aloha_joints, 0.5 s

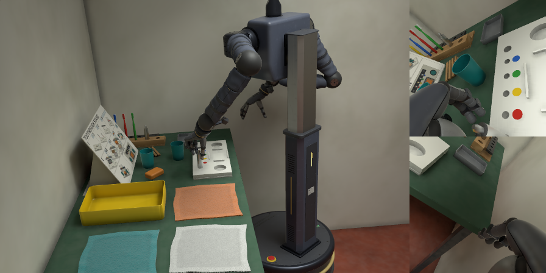R joints -21 29 -40 132 4 -61 4, 249 -60 79, 0 0 -100, 71 70 0, 96, tips 15 -12 123, 21 106 124, 4 106 125, -13 107 122, -28 104 102. L joints 88 145 -145 114 -35 16 75, 93 466 92, 6 0 -100, -99 16 -6, 44, tips 15 -17 124, 24 -76 126, 6 -76 126, -10 -40 66, -22 -39 59. Torso joints 833. Base. Camera -1300 1572 906, 71 -59 -38, -66 -75 -7
[1.532, 2.527, -2.539, 1.991, -0.616, 0.285, 1.305, 0.46, 0.015, -0.017, 0.124, 0.024, -0.076, 0.126, 0.006, -0.076, 0.126, -0.010, -0.040, 0.066, -0.022, -0.039, 0.059, -0.367, 0.511, -0.701, 2.311, 0.072, -1.056, 0.078, 1.00, 0.015, -0.012, 0.123, 0.021, 0.106, 0.124, 0.004, 0.106, 0.125, -0.013, 0.107, 0.122, -0.028, 0.104, 0.102, 0.833, 0.000, 0.000, 0.000]

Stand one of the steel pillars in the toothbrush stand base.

[1.405, 2.455, -2.489, 2.065, -0.595, 0.210, 1.371, 0.45, 0.016, -0.018, 0.125, 0.024, -0.076, 0.126, 0.006, -0.075, 0.125, -0.010, -0.040, 0.066, -0.022, -0.039, 0.059, -0.367, 0.511, -0.701, 2.311, 0.072, -1.056, 0.078, 1.00, 0.015, -0.012, 0.123, 0.021, 0.106, 0.124, 0.004, 0.106, 0.125, -0.013, 0.107, 0.122, -0.028, 0.104, 0.102, 0.833, 0.000, 0.000, 0.000]
